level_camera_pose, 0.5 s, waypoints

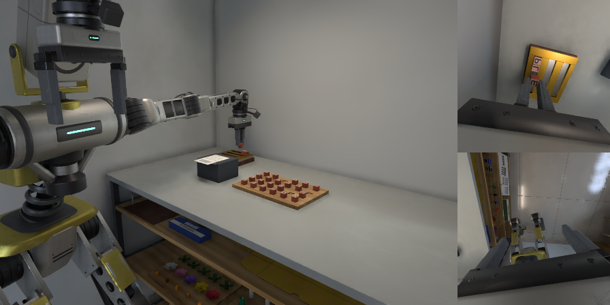R -215 60 490, 0 100 0, -45 0 -89, 110. L 50 315 1397, 0 100 0, -67 0 -74, 15. Base. Camera 396, 0 25 97, 100 0 0
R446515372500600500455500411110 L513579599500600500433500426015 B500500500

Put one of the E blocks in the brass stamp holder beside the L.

L513580599500600500433500426000
